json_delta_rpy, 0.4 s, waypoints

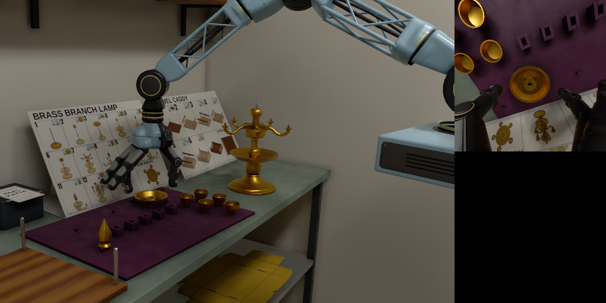R 769 367 71, -1 2 -100, 25 97 1, 109, tips 0 -67 176, 30 125 157, 0 65 178, -30 124 157. Camera -275 1194 476, 66 -72 -23, -73 -68 5

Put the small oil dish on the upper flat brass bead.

{"arm": {"position": {"x": 1.2, "y": -1.4, "z": -30.4}, "rotation": {"roll": 0.3, "pitch": -0.4, "yaw": -0.1}, "thumb": {"thumb_x": 0.0, "thumb_y": -0.4, "thumb_z": -0.1}, "index": {"index_x": 0.0, "index_y": -0.3, "index_z": 0.1}, "middle": {"middle_x": 0.0, "middle_y": -0.3, "middle_z": -0.1}, "ring": {"ring_x": 0.0, "ring_y": 0.1, "ring_z": -0.1}}}
